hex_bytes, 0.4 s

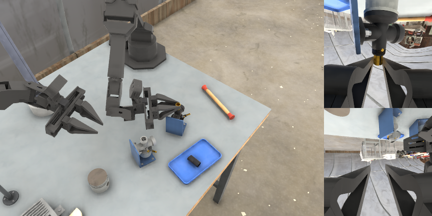R -182 565 430, 89 32 -32, 34 0 94, 28. L 39 634 566, 100 -3 9, -9 0 100, 15. Camera 748, -1 75 66, 100 1 0

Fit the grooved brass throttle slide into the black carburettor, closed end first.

80080080080080080094381A7FA7F77FF7FC80B8C5
